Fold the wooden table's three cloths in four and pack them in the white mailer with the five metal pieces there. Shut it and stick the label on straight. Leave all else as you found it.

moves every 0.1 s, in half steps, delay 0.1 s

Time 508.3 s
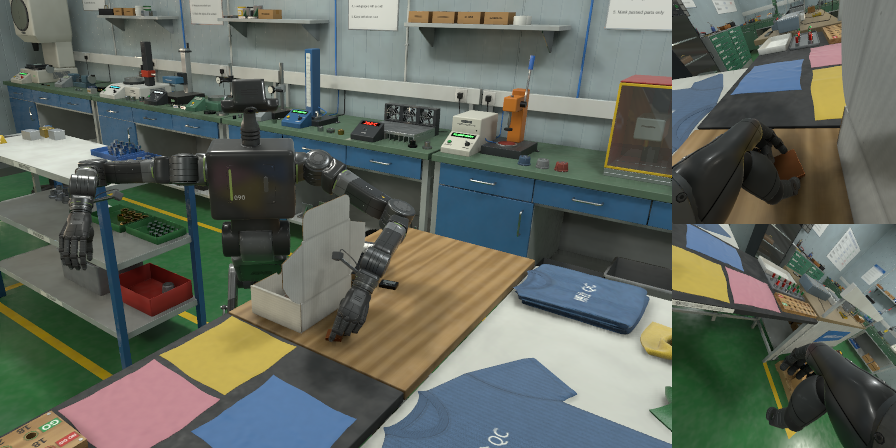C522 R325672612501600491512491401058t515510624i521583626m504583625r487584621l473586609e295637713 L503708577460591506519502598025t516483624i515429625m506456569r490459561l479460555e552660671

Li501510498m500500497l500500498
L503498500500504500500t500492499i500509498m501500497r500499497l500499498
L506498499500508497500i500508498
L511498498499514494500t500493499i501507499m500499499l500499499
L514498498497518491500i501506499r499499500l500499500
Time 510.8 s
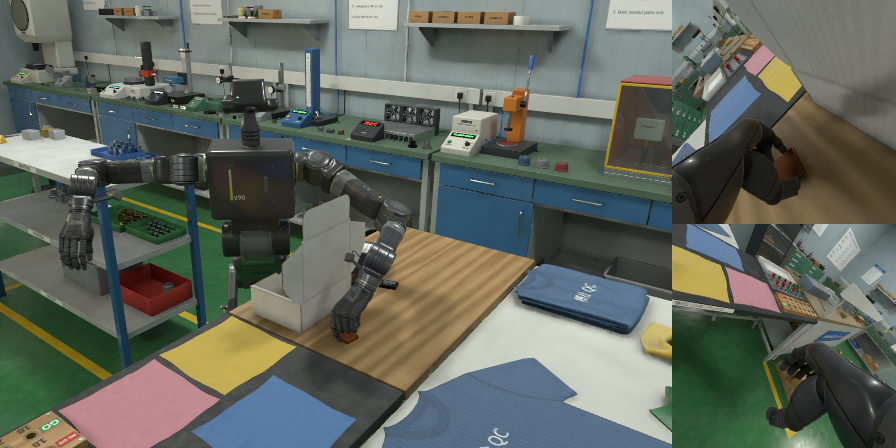C522 R325672612501600491512491401058t515510624i521583626m504583625r487584621l473586609e295637713 L511708576501600501577499564026t516483624i515428625m506456567r490458560l478460554e548658663

Lt499496500i500504500m500500501r500500501
Lt500502501i500496501m500501502
Lt499511502i499483502m500501503r500500502l500500501
Lt500523500i500471499m500501505l500500502
Lt500525498i501475498m500500505r500500503l501501503
Li501484497l501501503
Lt500509498i501492498r500500502l501501503
Li500496499r500500502l500500502
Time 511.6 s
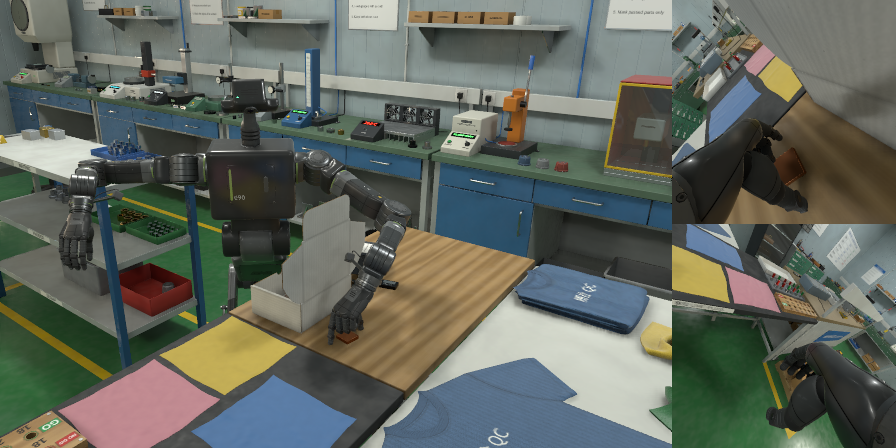C522 R325672612501600491512491401058t515510624i521583626m504583625r487584621l473586609e295637713 L511708575501600501577499564066t515509624i515398625m506457573r490458563l479461557e548658663

hold
Lt500499500i500501500r500501502
L502500501498498499500t500494502i500506502
L503498500497494500500t500488501i500511501r500501501
L506498499497492500500t500486500i500515499
L506496499499492502500t500489498i500512496
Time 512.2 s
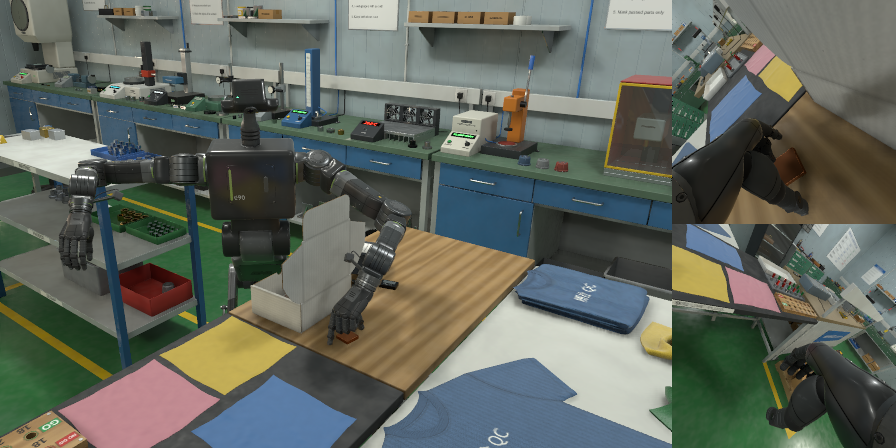C522 R325673612501600491512491401058t515510624i521583626m504583625r487584621l473586609e295637713 L511708575501600500576499565063t515507624i515400625m506457574r490459566l479461559e548658664

L504498501499494502500t500491493i500510489
Lt499494493i499505492
Li499504492
Lt500496492i500503495
Lt500497498i500502500
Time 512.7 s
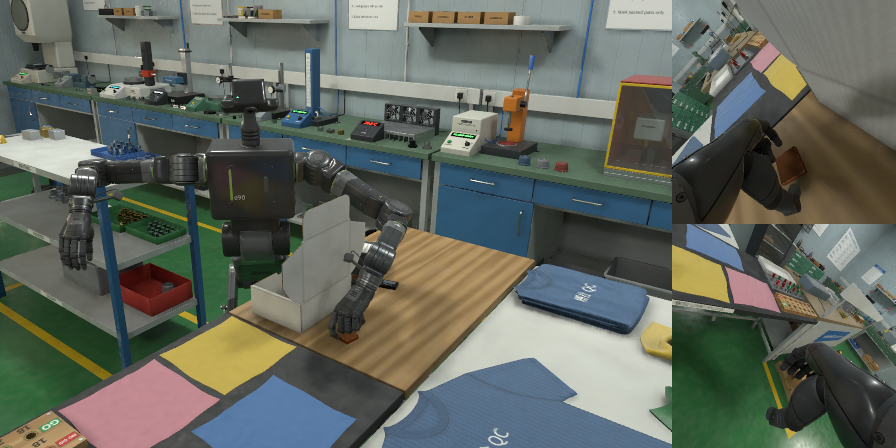C522 R325672612501600491512491401058t515510624i521583626m504583625r487584621l473586609e295637713 L511707575500600499573500568039t515491617i515417615m506457574r490460566l479461559e549658665

Lt500499498i500500499
Lt500499500i500501500
Lt500496499i501504498m500500499r500500499l500500499
Lt500492498i501507498m500500497r500500497l501500497
Lt500499497i500499500m500500501r500501500l501500500
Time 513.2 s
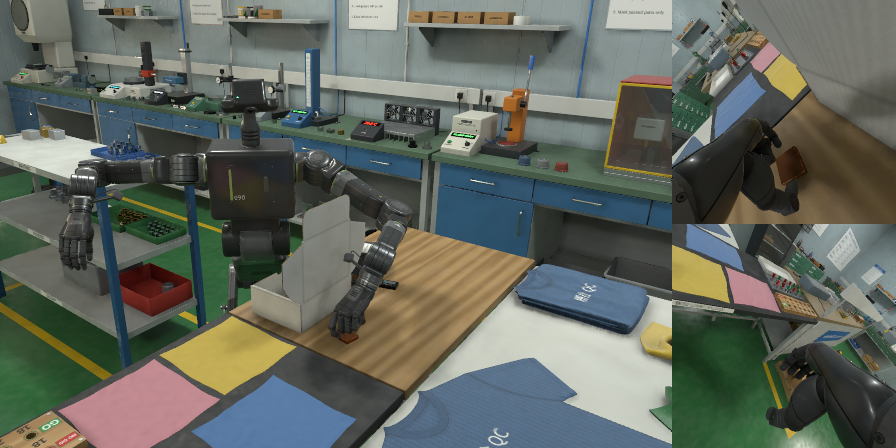C522 R325672612501600491512491401058t515510624i521583626m504583625r487584621l473586609e295637713 L511707575500600499573500568033t515487614i515421612m506456573r490460566l479461559e549658665

Lt500500499i500499500m500500501r500500501l500500501
Lt500504498i499496500m500500502
Li500498499
hold
hold
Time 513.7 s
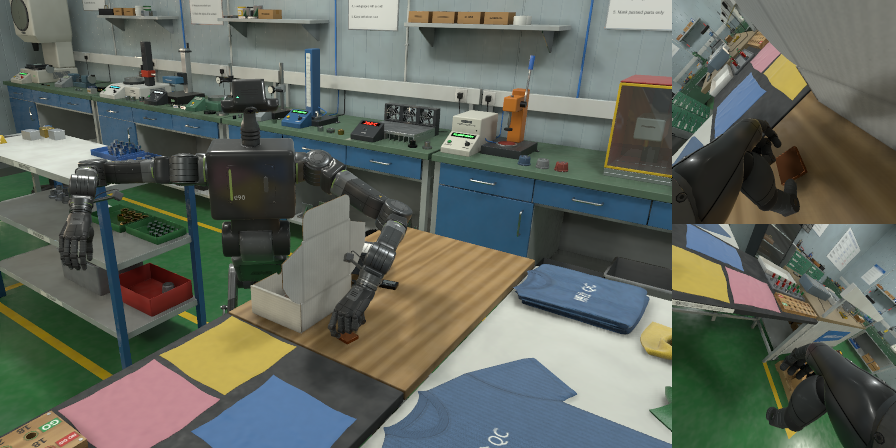C522 R325672612501600491512491401058t515510624i521583626m504583625r487584621l473586609e295637713 L511707575500600499573500568034t515487611i515420611m506457574r490460566l478461559e549658665

L500500500
L500504500
L500508500
L502510501
L502510501
L499508502
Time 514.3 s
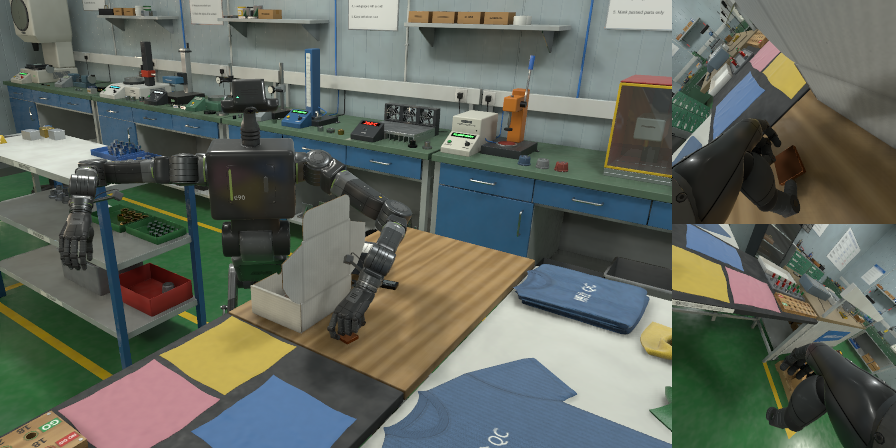C522 R325672612501600491512491401058t515510624i521583626m504583625r487584621l473586609e295637713 L511709575500600499573500568034t515487610i515419611m506457574r490460566l478461559e549658665

L499510502
L499510502
L500510500
L500508500500500503500
L500508500
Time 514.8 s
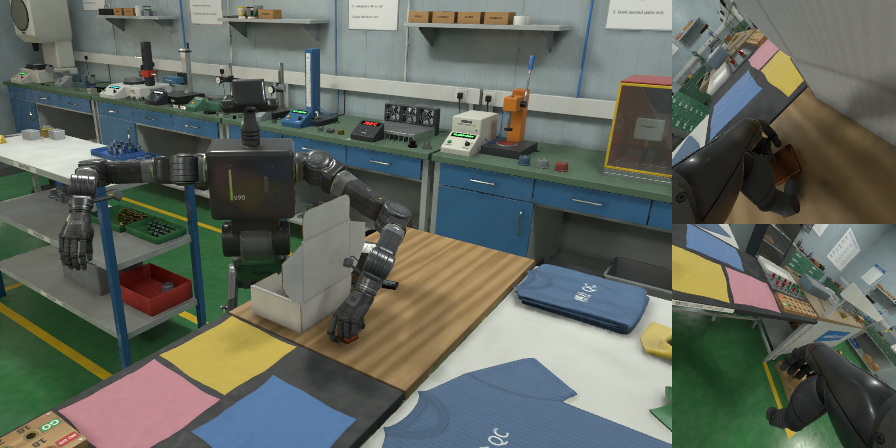C522 R325672612501600491512491401058t515510624i521583626m504583625r487584621l473586609e295637713 L511711575500600499573500568034t515487610i515419611m506457574r490460566l478461559e548659665

hold
L502498501500500500500
hold
hold
hold
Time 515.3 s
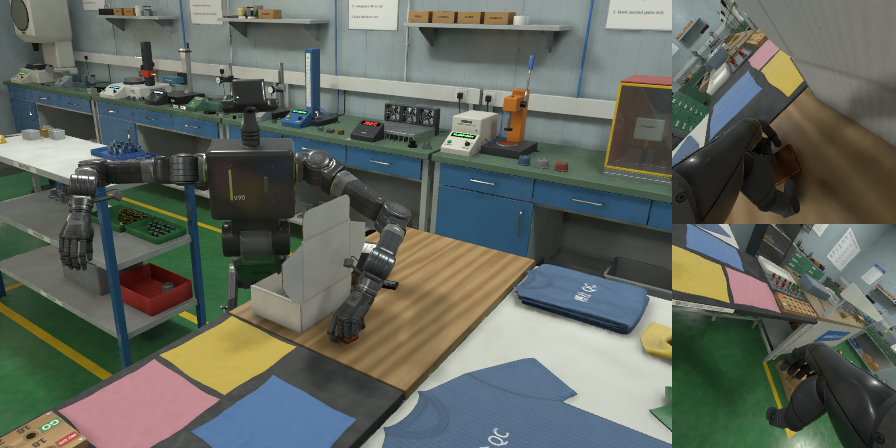C522 R325673612501600491512491401058t515510624i521583626m504583625r487584621l473586609e295637713 L511712575500600500573501568034t515487610i515419611m506457574r490460566l478461559e548660665

hold
hold
Lt501495496i501505496
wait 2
Lt500497499i500504500
Lt500501500i501505500
Lt500501500
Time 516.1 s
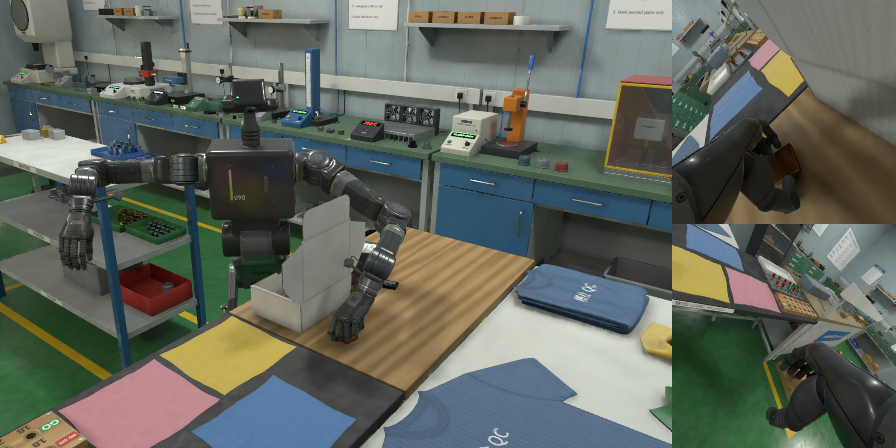C522 R325672612501600491512491401058t515510624i521583626m504583625r487584621l473586609e295637713 L511712575499600500573501568027t516483607i516425607m506457574r490460566l478461559e548660665

Lt500499500i500501500
L500500500t500495499i500502499m500500499r500500499l501500499
L500502500t500492498i500504498m500500497r500500497l501500497
Li501505498
L502502501i501506498m500500497r500500497
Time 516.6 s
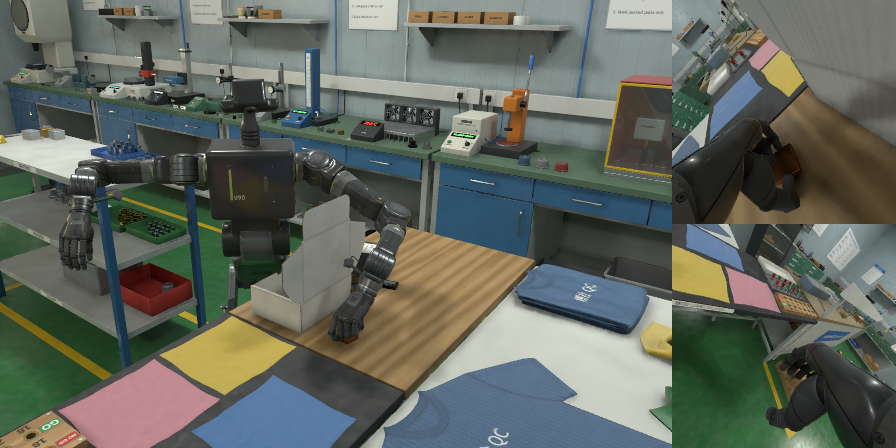C522 R325672612501600491512491401058t515510624i521583626m504583625r487584621l473586609e295637713 L511712575499600500573501568024t516481606i517427607m506456573r490460565l479461558e548660665

Lt501494499m500500497r500500497l501500497
L502504501m500500497
Lm500500497r500500497
L500502500t500494499m500500497r500500497l500500498
hold
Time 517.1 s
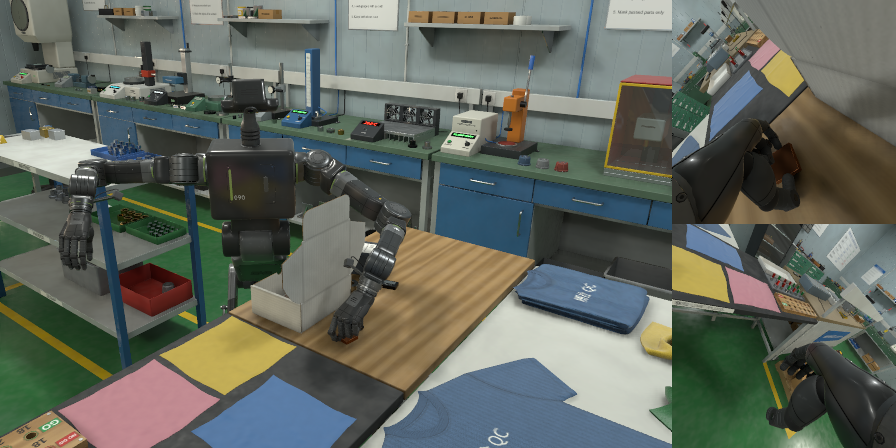C522 R325672612501600491512491401058t515510624i521583626m504583625r487584621l473586609e295637713 L511712575499600499573501568024t516481606i517426607m507456568r490460560l479461554e548660665

Lm500500497r500499497l500499498
hold
hold
L502502501m500499498r499499499l500499499
hold
hold
Lr500498499l500499499
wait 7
L502494501
L502486501
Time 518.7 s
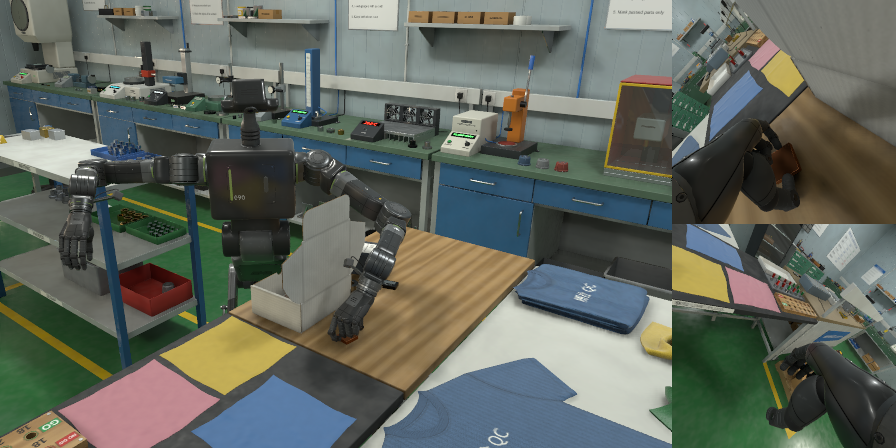C522 R325672612501600491512491401058t515510624i521583626m504583625r487584621l473586609e295637713 L511712575499600499573501568025t516481607i517426607m507455563r490457556l478458550e548660665

L502480501
L500478500
L500484500
L500488500
L502494501
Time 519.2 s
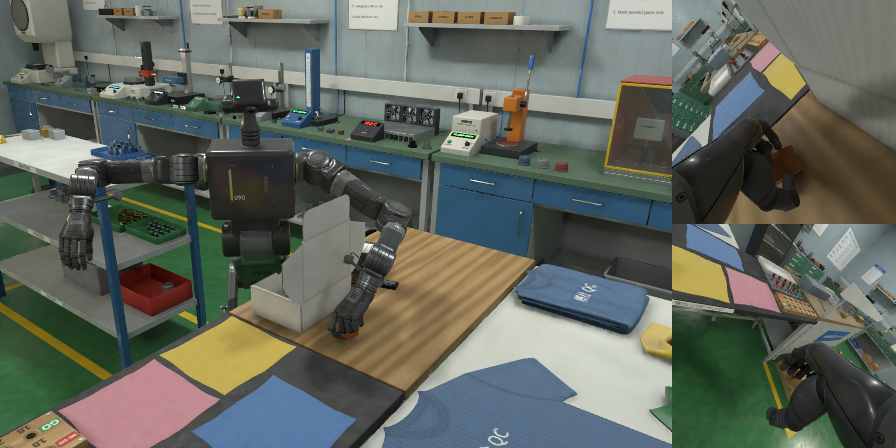C522 R325672612501600491512491401058t515510624i521583626m504583625r487584621l473586609e295637713 L511708575499600500573501568024t516481607i517427607m507455563r490457556l478458550e549659665

hold
hold
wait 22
L500504500
L500510500
L500514500
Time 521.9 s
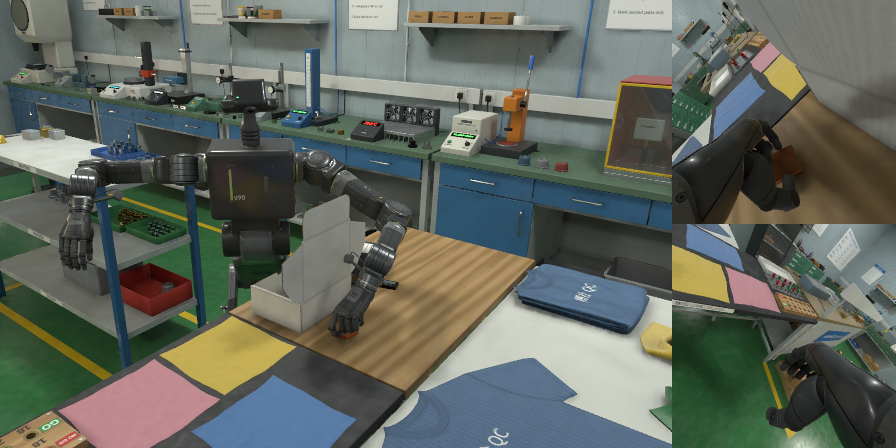C522 R325672612501600491512491401058t515510624i521583626m504583625r487584621l473586609e295637713 L511709575499600500573501568024t516481607i517427607m507455563r490457556l478458550e549659665

L500514500
hold
hold
L500502503500498500500
hold
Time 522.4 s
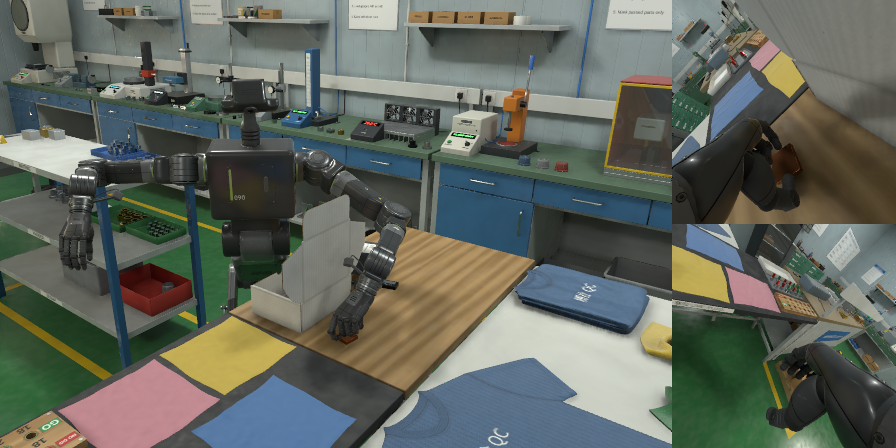C522 R325672612501600491512491401058t515510624i521583626m504583625r487584621l473586609e295637713 L511711575499600499573501568024t516481607i517427607m507455563r490457556l478458550e548660665

hold
hold
L502498501
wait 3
Lt501496499i501504500
Lt500499500i500501500
Lt500501500i500499500
L500500500t498502500i500498499
Li500498500
Lt500501500i499497500m500501504r500501502l500500502
Lm500501506r500502506l500501503
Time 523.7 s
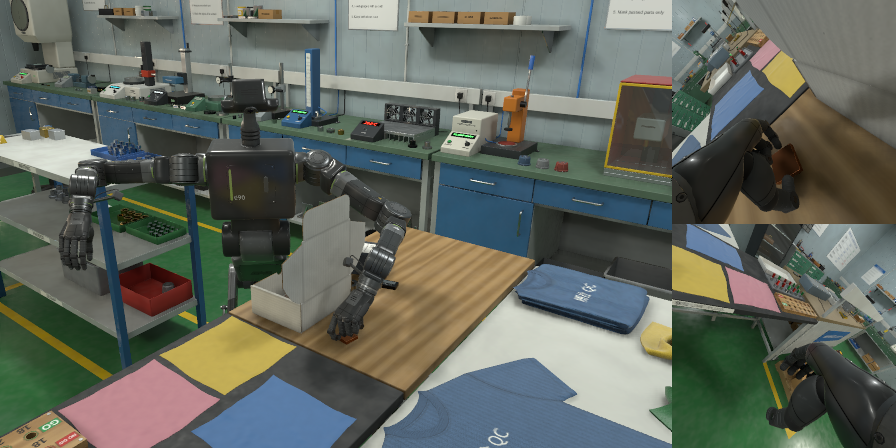C522 R325672612501600491512491401058t515510624i521583626m504583625r487584621l473586609e295637713 L511711575499600499572501569027t515482607i517425607m507455563r490457556l478458550e548660665

Lm500500506r500501504l501502506
Lm500500506r500503504l500501503
Lm500500505r500502504l501502503
Lm500500504l501501503
hold
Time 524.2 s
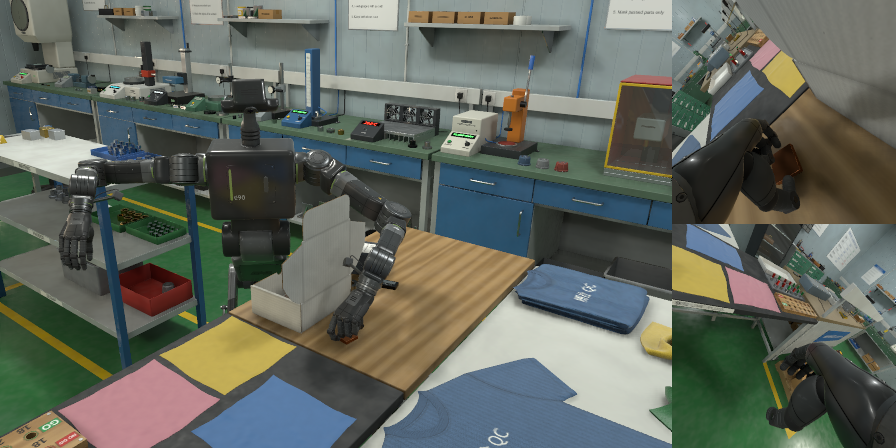C522 R325672612501600491512491401058t515510624i521583626m504583625r487584621l473586609e295637713 L511711575499600499572501569028t516482607i516423607m507456572r490460562l478460556e548660665

L502500501m500500501r500500502l500500502
L502502501r500499501l500500502
L502504501m500500501r500499501
L502504501r500499501
L500504500
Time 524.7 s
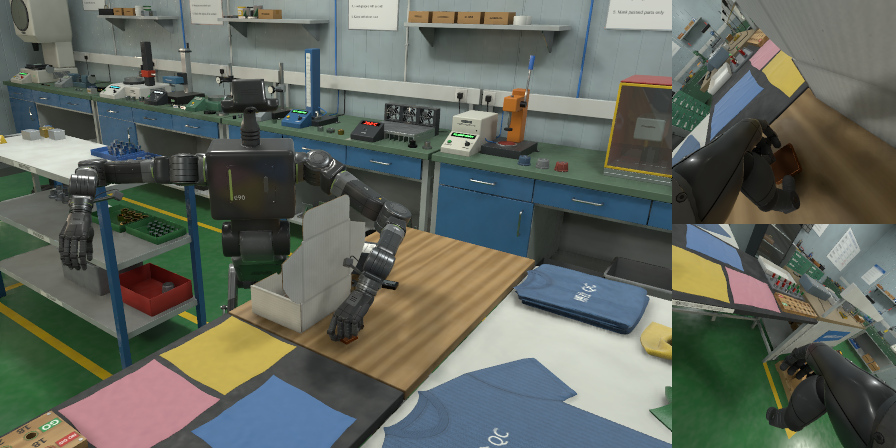C522 R325672612501600491512491401058t515510624i521583626m504583625r487584621l473586609e295637713 L511711575499600499572501569028t516482607i516423607m507456574r490460565l479461559e548660665

L500504500
L500504500
L502504501
L502504501
L503504500t500501499
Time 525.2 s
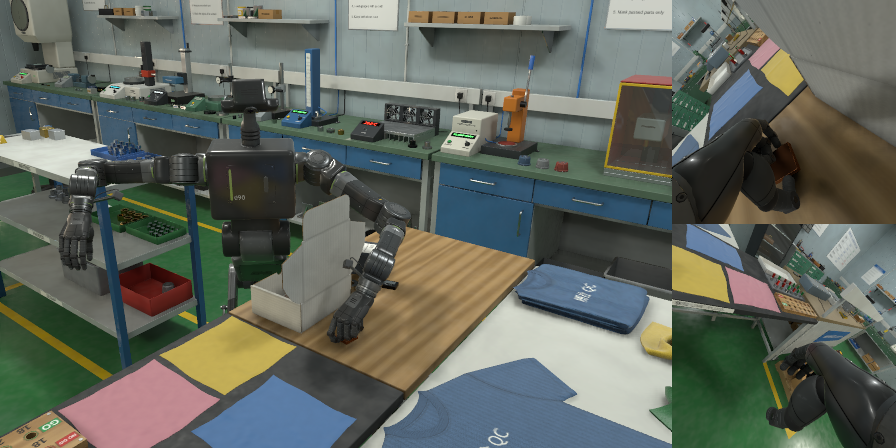C522 R325672612501600491512491401058t515510624i521583626m504583625r487584621l473586609e295637713 L511713575499600499572501569028t516482607i516423607m507456574r490460566l479461560e548660665

hold
L500504500
Lt500501500
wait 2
Li500504500
hold
Li500505500
L502504501t500499500i500501500
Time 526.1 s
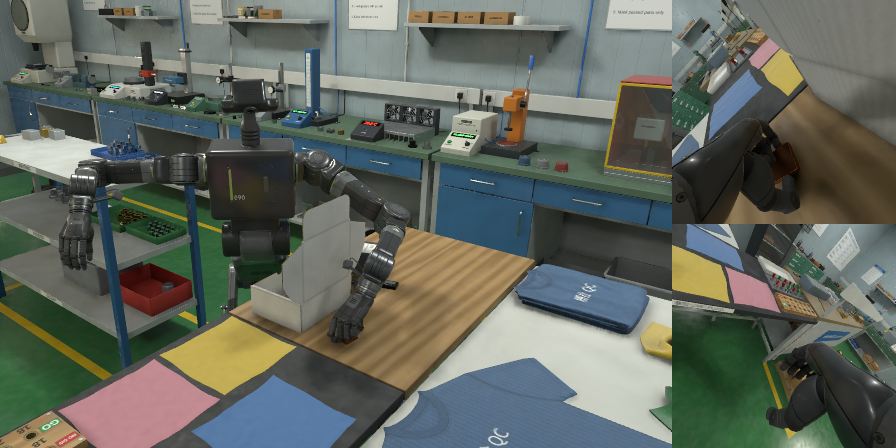C522 R325672612501600491512491401058t515510624i521583626m504583625r487584621l473586609e295637713 L511713575500600499572501569027t516483606i516426607m507456574r490460566l479461560e548661665

Lt500494499i500504499m500500498r500500498l500500499
Lt501491498i501507498m500500497r500500497l501500497
Lt501490498i501509497
L502502501m500500497r500500497
Lt501491498m500500497r500500497l501500497
Lm500500497
Lm500500497r500500497
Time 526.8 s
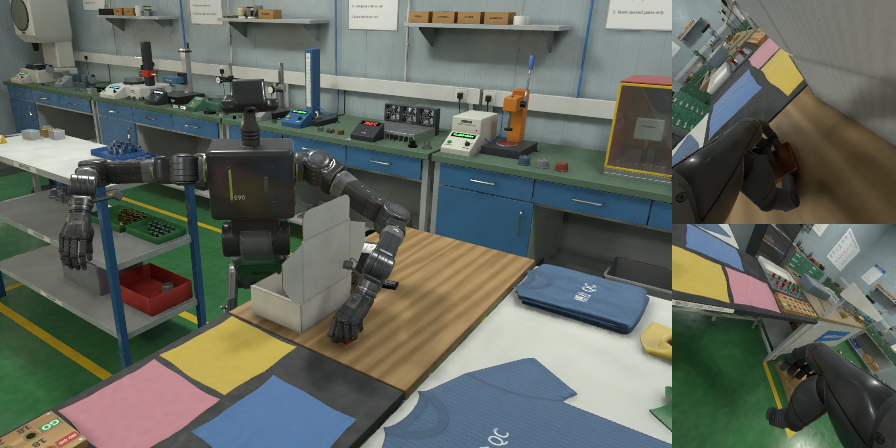C522 R325672612501600491512491401058t515510624i521583626m504583625r487584621l473586609e295637713 L511713575499600499572501569024t516481606i516426607m507456570r490460561l480461556e548661665

L502504501m500500497r500500497l500500498
hold
Lm500500497r499499498l500499498
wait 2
L502494501m500499498r500499499l500499499
L502488501
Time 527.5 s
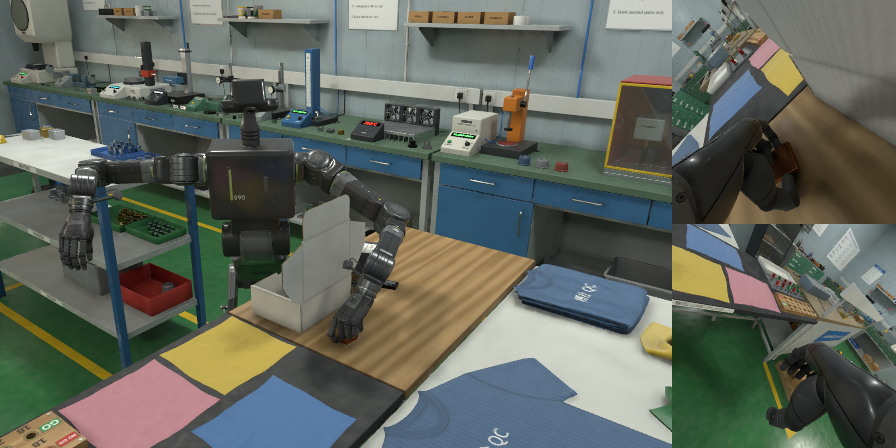C522 R325672612501600491512491401058t515510624i521583626m504583625r487584621l473586609e295637713 L511713575499600499572501569024t516480606i516426607m507456564r490459558l479460552e548661665

L503480500
L501476498i501510497r500499499l500499499
L500474500
L500476503
L500482503
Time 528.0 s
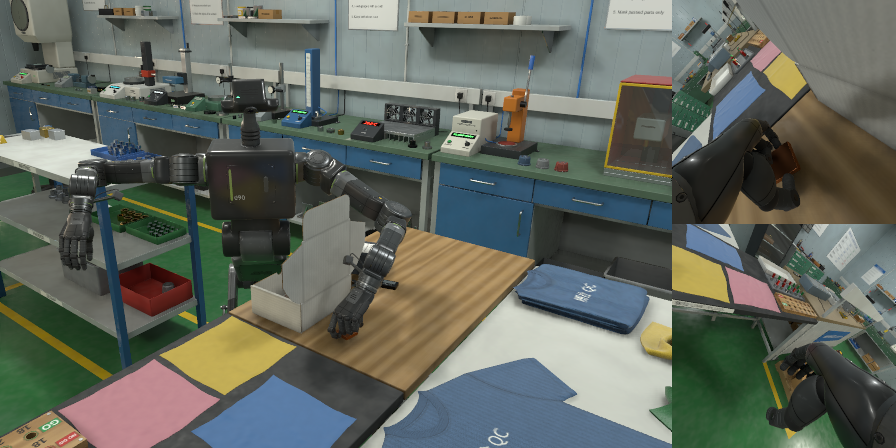C522 R325672612501600491512491401058t515510624i521583626m504583625r487584621l473586609e295637713 L511709575499600499572501569025t517481607i516426607m507455563r490458556l478458551e548659665

hold
hold
hold
L505484503500502500500
L509468509
L514452515500504500500
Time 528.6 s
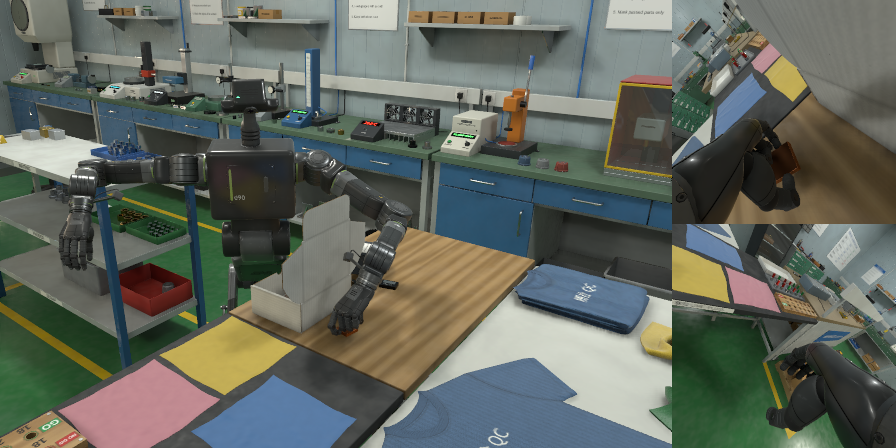C522 R325673612501600491512491401058t515510624i521583626m504583625r487584621l473586609e295637713 L511706575499600500573501569025t517481607i516426607m507455563r490458556l478458551e549658665

L517446521501506498500
L520448524
L523450526500506500500
L525456530
L528456534500506500500
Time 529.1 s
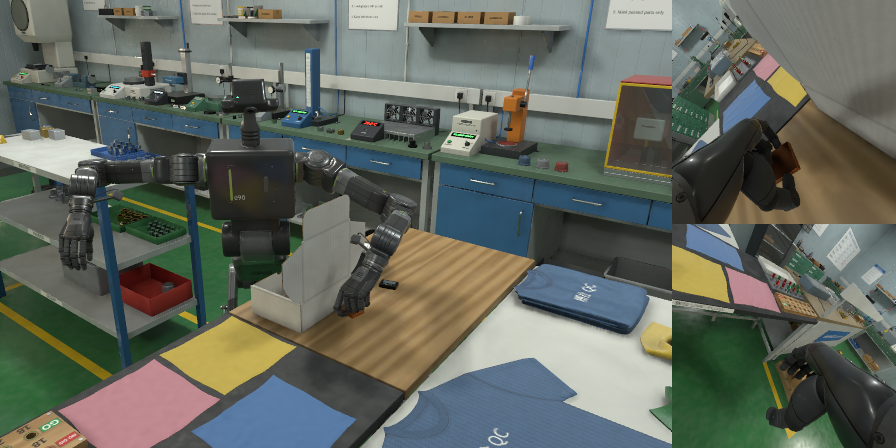C522 R325672612501600491512491401058t515510624i521583626m504583625r487584621l473586609e295637713 L516695580500600499576500566025t517481607i516426607m507455563r490458556l478458551e553654668

L528460537
L531460539500506500500
L535466541502506501500
L540466545
L542472549502504501500
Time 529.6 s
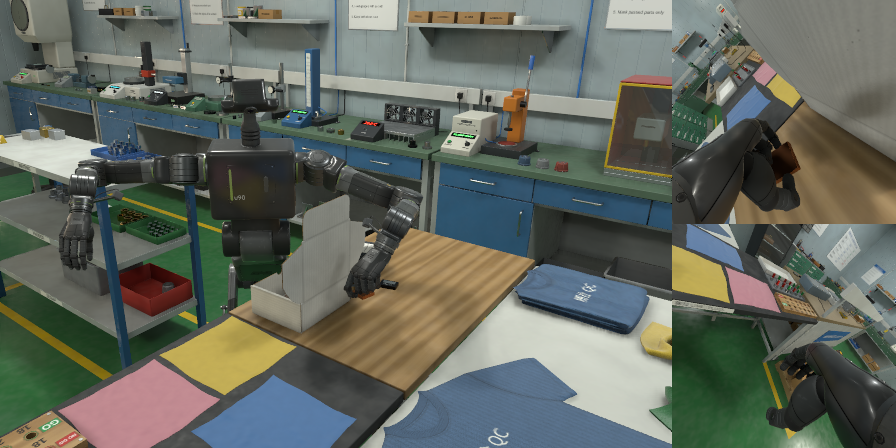C522 R325672612501600491512491401058t515510624i521583626m504583625r487584621l473586609e295637713 L523686589500600500578500562025t517481607i516426607m507455563r490458556l478458551e559650676

L541474550500504500500
L535482544500504500500
L528488534500504500500
L516492519
hold
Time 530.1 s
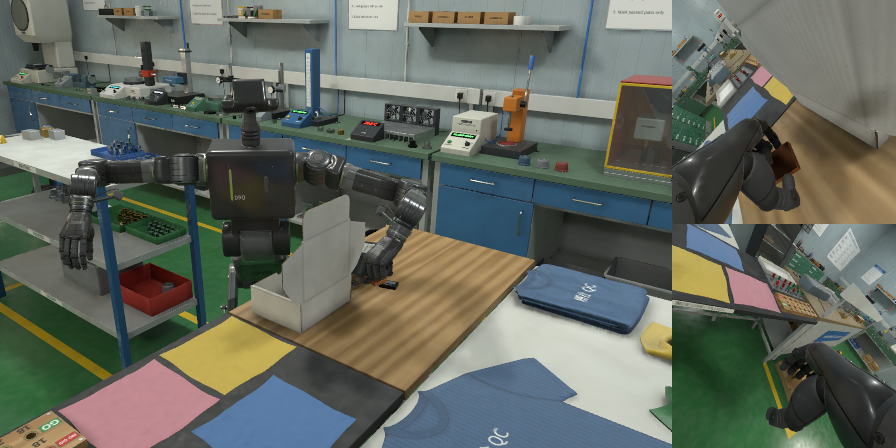C522 R325672612501600491512491401058t515510624i521583626m504583625r487584621l473586609e295637713 L532681599500600499580500560025t517481607i516426607m507455563r490458556l478458551e564646686

hold
hold
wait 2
L500500500
Lt499491497r499499499
hold
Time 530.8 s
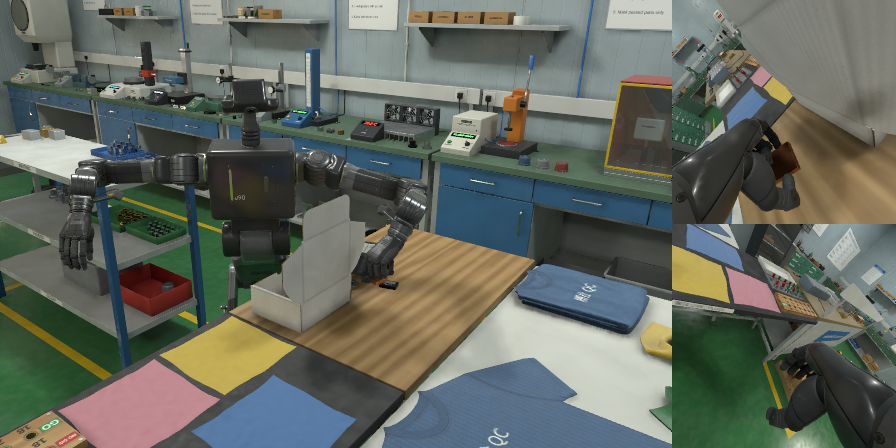C522 R325672612501600491512491401058t515510624i521583626m504583625r487584621l473586609e295637713 L532681600500600500580500560025t517481607i516426607m507455563r490458556l478458551e564645687

hold
hold
B500498506
B499494516
B498489529
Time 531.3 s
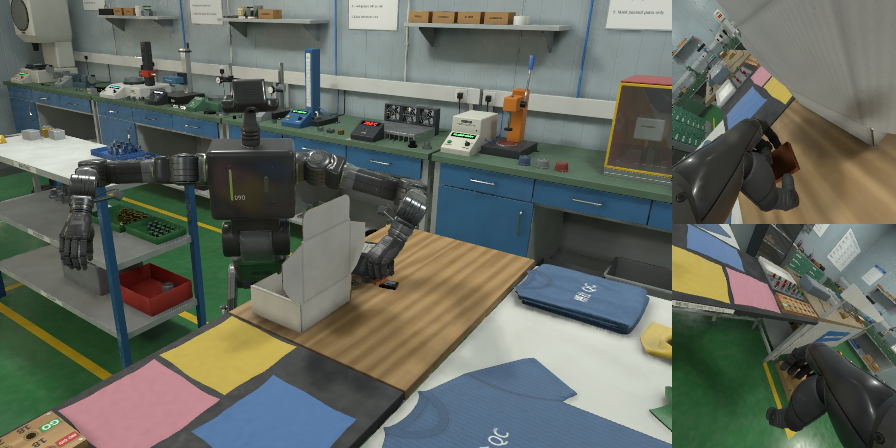C522 R326672611501600491513491401058t515510624i521583626m504583625r487584621l473586609e295637713 L533681601500600500580500560024t516480607i516426608m507455563r489457556l478458551e564646687

B498484540
B498480551
B497476560
B497473568
B497471574
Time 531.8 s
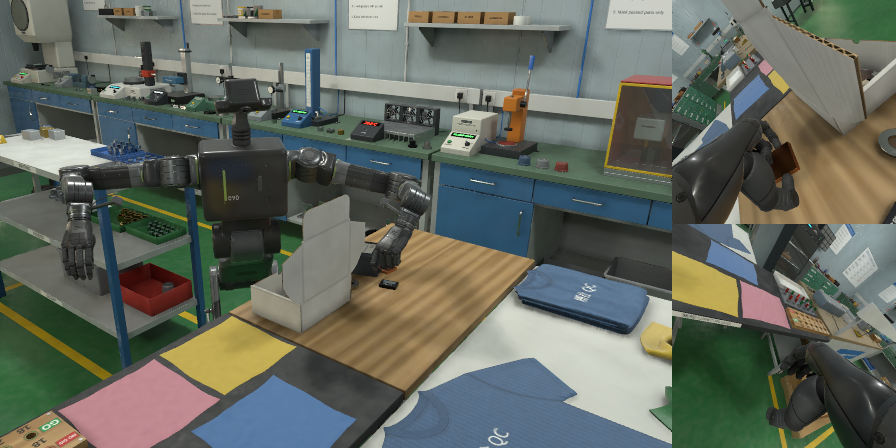C522 R335672595503600492530491405058t515510624i521583626m504583625r487584621l473586609e288637692 L541681620500600500568500573024t516480607i516426608m507455563r489457556l478458551e558646708

B497469579
L500498497 B497468582
B497467584
B497468582
B497469580
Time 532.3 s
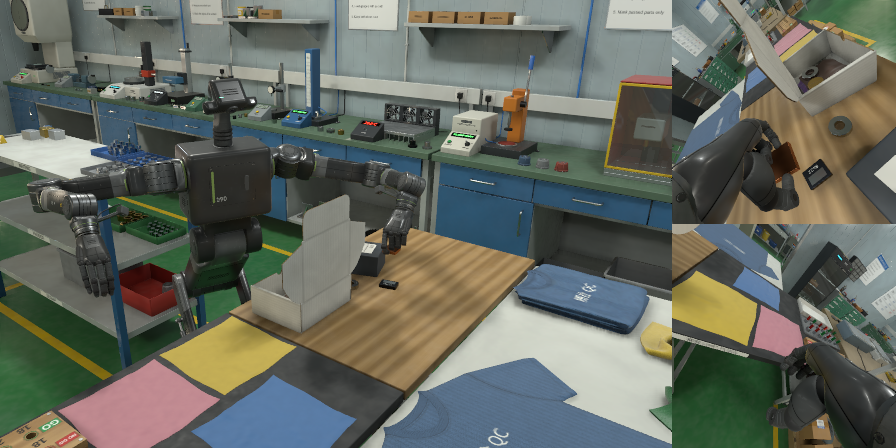C522 R356672572505600493555491417058t515510624i521583626m504583625r487584621l473586609e284637653 L547681653500600499545500589024t516480607i516426608m507455563r489457556l478458551e539646742

B497471574
B497473569
B498476561
B498480552
B498484541
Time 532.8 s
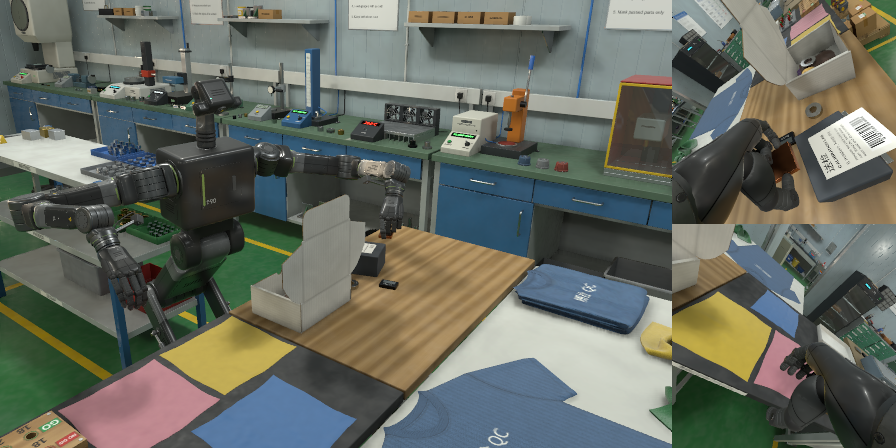C522 R379672557507600494574491433058t515510624i521583626m504583625r487584621l473586609e290637616 L544681683500600499521500598024t516480607i516426608m507455563r489457556l478458551e514646768

B498489529
B499493517
hold
hold
hold
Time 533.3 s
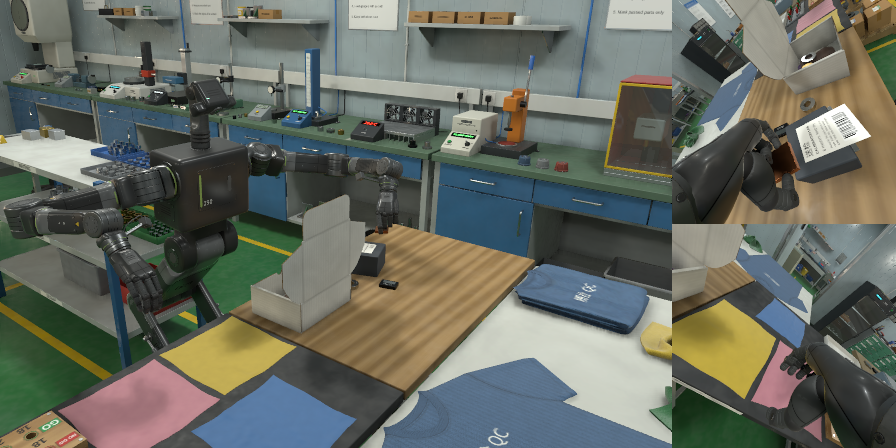C522 R387672553507600495579491439058t515510624i521583626m504583625r487584621l473586609e295637604 L542681691500600500514500599024t516480607i516426608m507455563r489457556l478458551e503646776

hold
hold
L485496490500502500500
L470494479500506500500
L451494466500508500500
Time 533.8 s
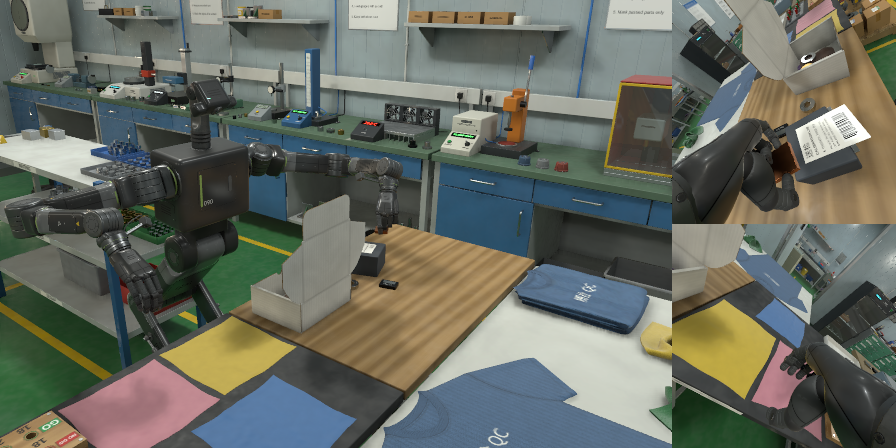C522 R387672554507600495579491439058t515510624i521583626m504583625r487584621l473586609e295637604 L541681691500600500515500599024t516480607i516426608m507455563r489457556l478458551e503646776

L444494458500510500500
L437494454500510500500
L438494452500510500500
L438494452500512500500
L441494452500512500500
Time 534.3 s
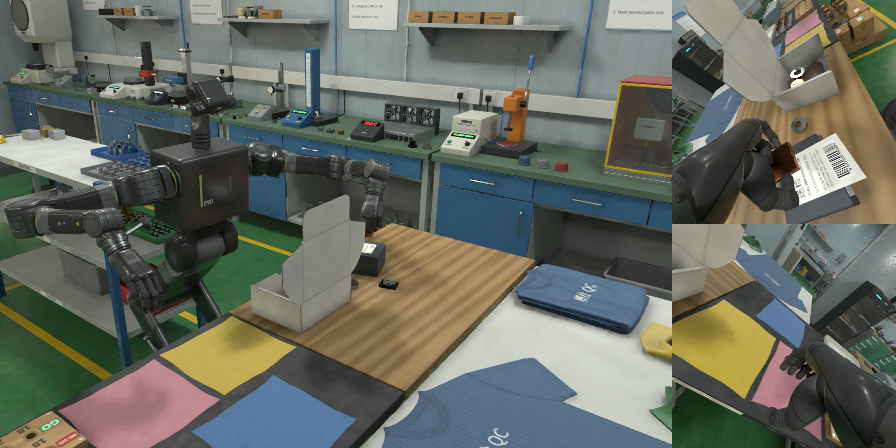C522 R387672554507600495579491439058t515510624i521583626m504583625r487584621l473586609e295637604 L527680681500600500523500597024t516480607i516426608m507455563r489457556l478458551e504647773

L441494452499512502500
L444496451499510502500
L443498448500510500500
L443498448500510500500e514506456
L445496447500512500500e513506453
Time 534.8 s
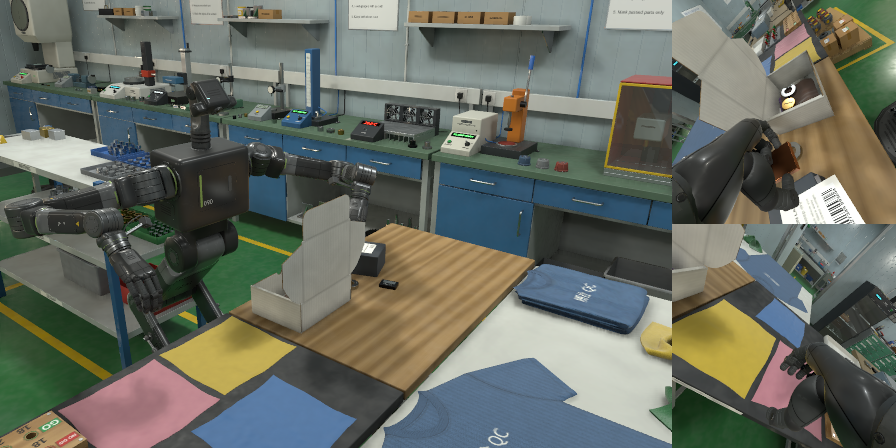C522 R387672554507600495579491439058t515510624i521583626m504583625r487584621l473586609e295637604 L513680669500600500532500595024t516480607i516426608m507455563r489457556l478458551e507650765

L447496446500512500500e512506448
L447498446500512500500
L447500446499512502500
L447500446499512502500
L448500445500512500500
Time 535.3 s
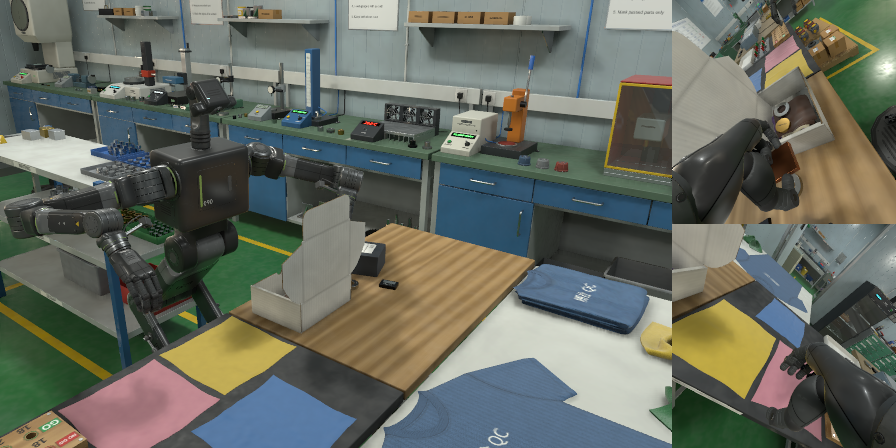C522 R387672553507600495579491439058t515510624i521583626m504583625r487584621l473586609e295637604 L500680656500600500541500591024t516480607i516426608m507455563r489457556l478458551e509652752

L448500445500512500500
L450500443498512499500
L448500445500512500500
L450502443500512500500
L450502443497512500500
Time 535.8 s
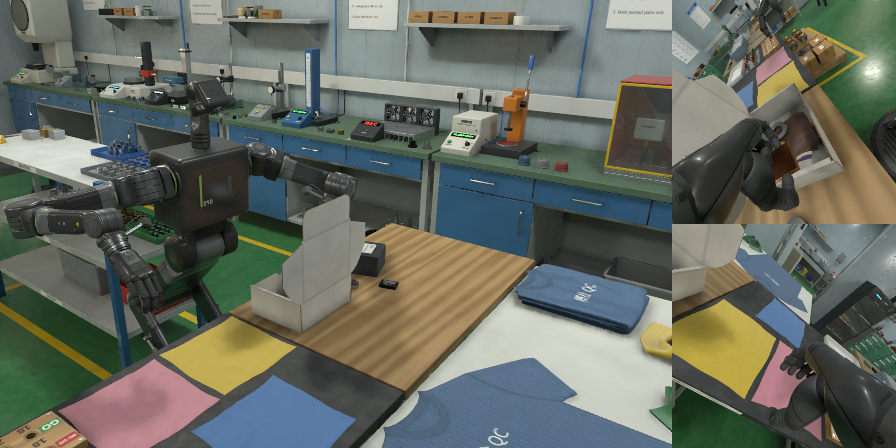C522 R387673553507600495579491439058t515510624i521583626m504583625r487584621l473586609e295637604 L487680642500600501550499587024t516480607i516426608m507455563r489457556l478458551e510655736

L452504440496510502500
L452508440496508502500e489504436
L453512435496506502500
L454516436496506502500
L456518440495506504500
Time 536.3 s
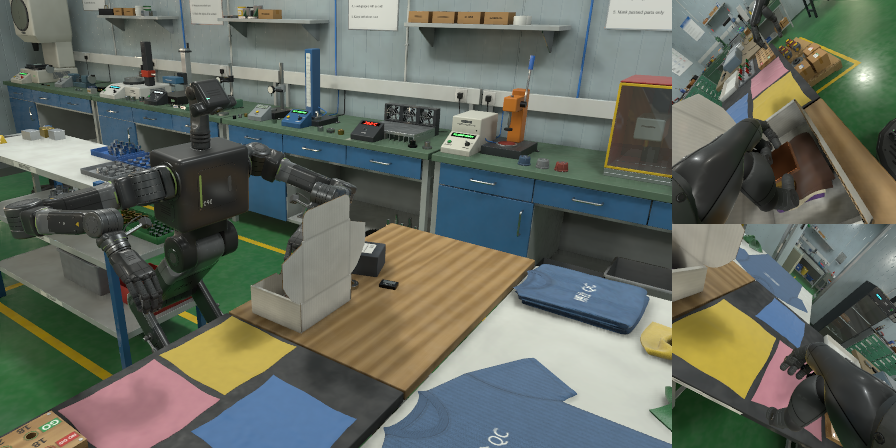C522 R387673553507600495579491439058t515510624i521583626m504583625r487584621l473586609e295637604 L475683627499600499556502583024t516480607i516426608m507455563r489457556l478458551e507656720

L463524452495506504500
L471530461494506501500
L477544470
L482556477
L488560486
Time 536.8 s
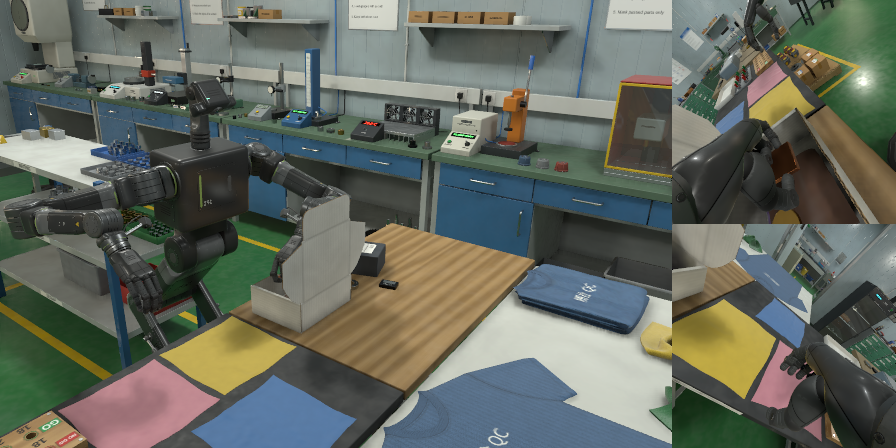C522 R387673553507600495579491439058t515510624i521583626m504583625r487584621l473586609e295637604 L467691616497600496560505580024t516480607i516426608m507455563r489457556l478458551e502661710

L495548494
L498526499
L499510502
hold
hold
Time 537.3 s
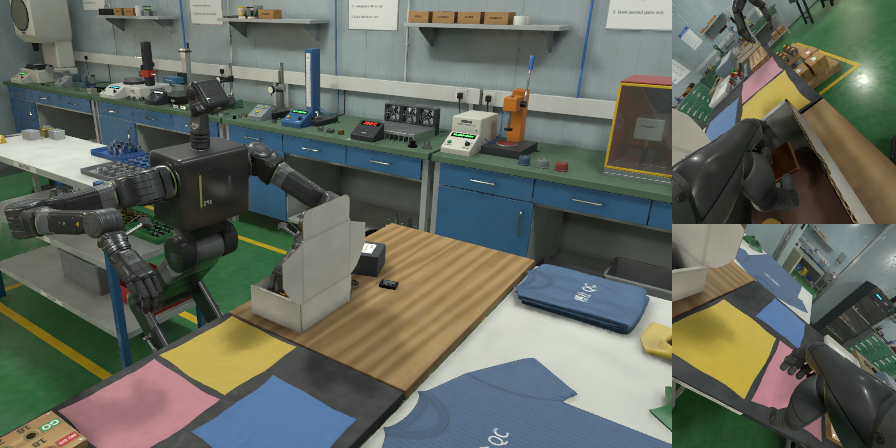C522 R387673553507600495579491439058t515510624i521583626m504583625r487584621l473586609e295637604 L466700614497600496560505580024t516480607i516426608m507455563r489457556l478458551e499666709

hold
hold
hold
L502494504
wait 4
L499502502
L499508502
L500512503503500500500
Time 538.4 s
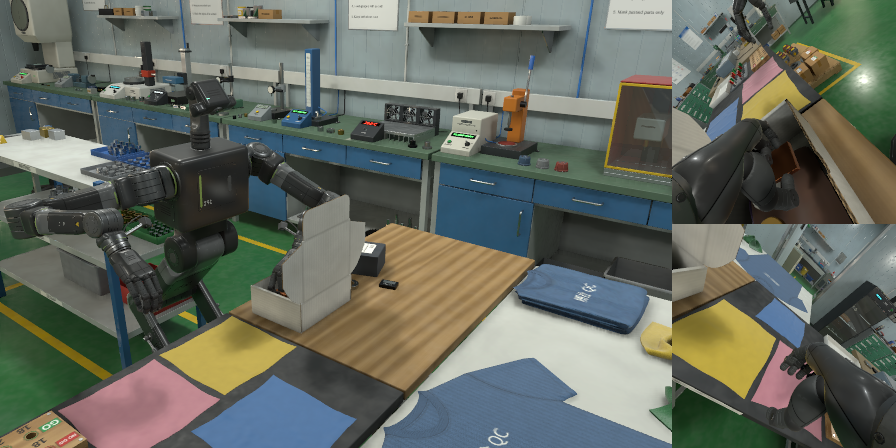C522 R387673553507600495579491439058t515510624i521583626m504583625r487584621l473586609e295637604 L466699614497600496560505580024t516480607i516426608m507455563r489457556l478458551e499666709

L500512503t501491498
L500510503
L500510503
L502510501
L502510501501500498500
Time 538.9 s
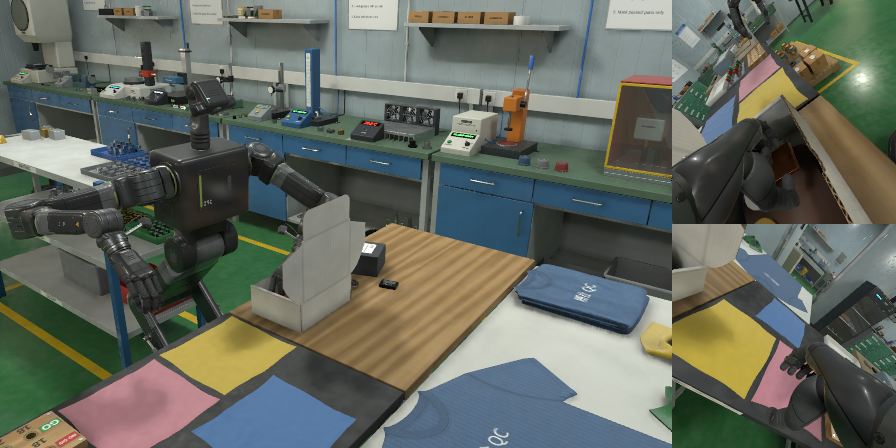C522 R387673553507600495579491439058t515510624i521583626m504583625r487584621l473586609e295637604 L466703615497600497560504580025t516480607i516426608m507455563r489457556l478458551e498667709

L499510502
L500510503
L500510503
L500510503
L500510503503500500500
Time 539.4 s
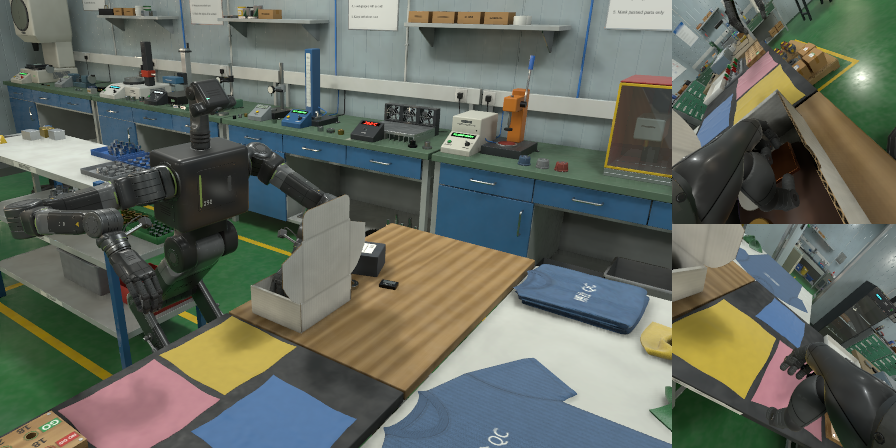C522 R387673553507600495579491439058t515510624i521583626m504583625r487584621l473586609e295637604 L466706615498600498560503580025t516480607i516426608m507455563r489457556l478458551e498668709

L500510503
L500510503
L499510502t501489497i502511497
L499508502
hold
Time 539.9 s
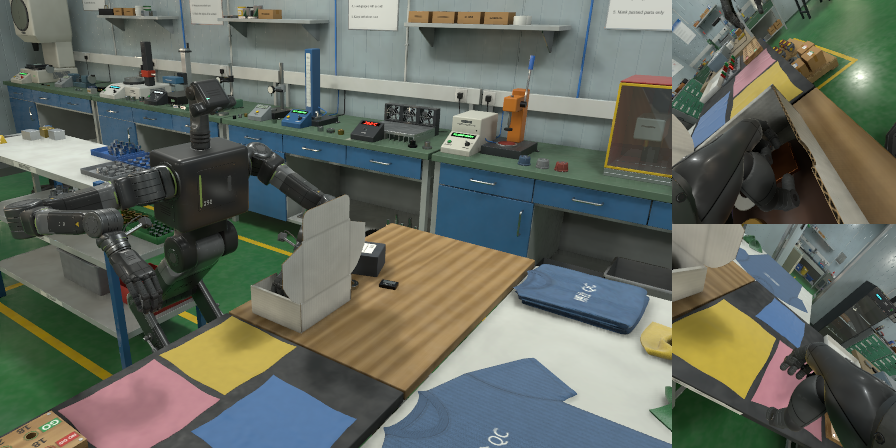C522 R387673553507600495579491439058t515510624i521583626m504583625r487584621l473586609e295637604 L466709615498600499560502580025t516480607i517426608m507455563r489457556l478458551e497669709

L502496501
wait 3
L500498503
hold
Lt501490498i501510497r500500501
Lt500495499i500505498m500501504r500501503l501501503
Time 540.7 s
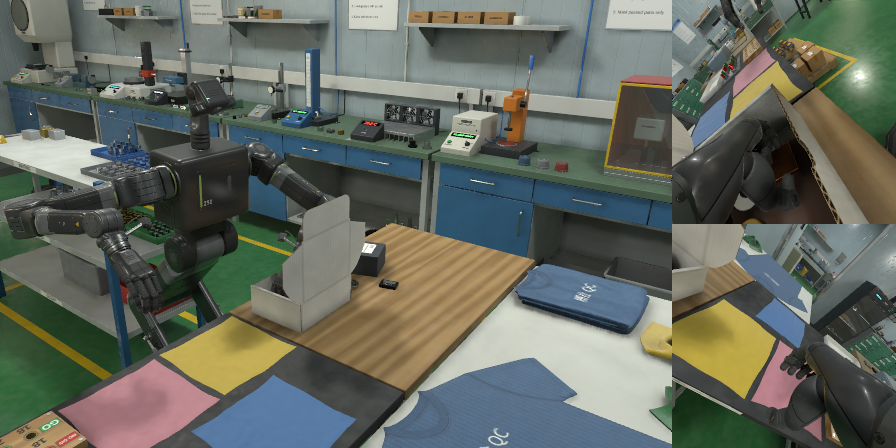C522 R387673553507600495579491439058t515510624i521583626m504583625r487584621l473586609e295637604 L466709615498600499560502580025t516480607i517426608m507455563r489457556l478458551e497669709

Lt499501500i499499499m500502508r501502508
Lt499504501i499495500m500501507r500502505l501502507
Lt499504500m500500506l500501504
Lt500504500i500496500m500500505r500500502
Li500499500r500500502l500500502
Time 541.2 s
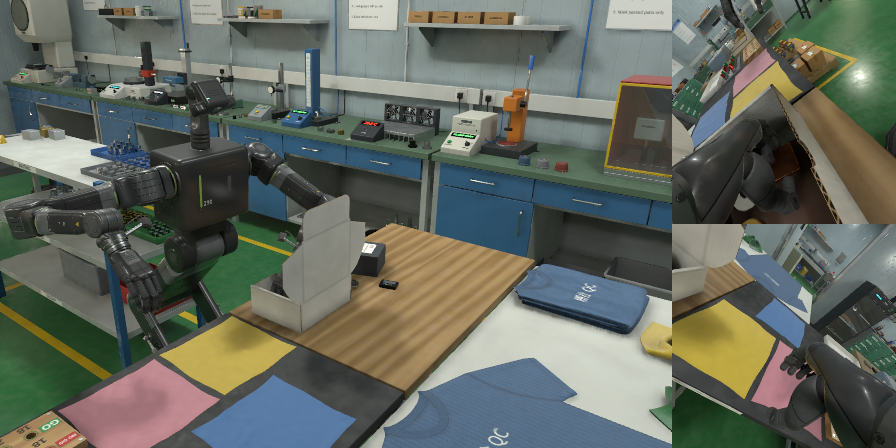C522 R387673553507600495579491439058t515510624i521583626m504583625r487584621l473586609e295637604 L466709615498600499560502580029t515484607i516422608m507457571r490460562l479460557e497669709

hold
Lr500500502
Lr500500502l500500501
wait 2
L500484503
L500466503
L502446504500498500500
